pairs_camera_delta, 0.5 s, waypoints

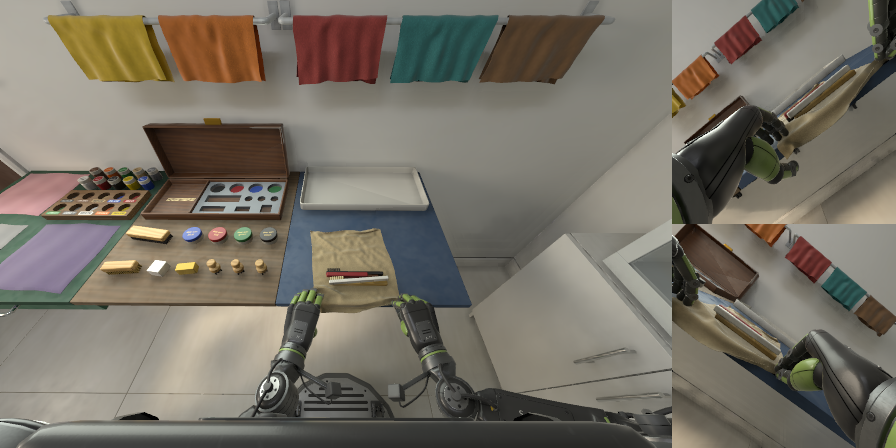R 161 216 593, -13 -1 99, -14 -99 -3, 0, tips 14 45 124, 21 51 126, 3 50 127, -13 47 122, -27 49 110. L -52 229 612, 13 3 99, -17 99 -1, 42, tips 15 -18 124, 21 -76 125, 4 -76 125, -13 -76 122, -27 -78 109. Base. Head 0 49. Camera 1405, 0 -66 -75

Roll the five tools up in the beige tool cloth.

R: position x=+0 y=+0 z=+0 grip=+1 thumb thumb_x=+4 thumb_y=+19 thumb_z=-8 index index_x=-1 index_y=-14 index_z=-6 middle middle_x=+1 middle_y=-8 middle_z=-4 ring ring_x=+0 ring_y=+0 ring_z=+0 little little_x=-1 little_y=+0 little_z=+0 | L: position x=+2 y=-3 z=+3 rotation rx=+1.2 ry=-2.9 rz=-3.1 grip=-5 thumb thumb_x=+0 thumb_y=-3 thumb_z=+0 index index_x=+0 index_y=+4 index_z=+0 middle middle_x=+0 middle_y=+4 middle_z=+0 ring ring_x=+0 ring_y=+3 ring_z=+0 little little_x=+0 little_y=+4 little_z=+0 | base forward=+0 left=+0 turn_left=+0.0
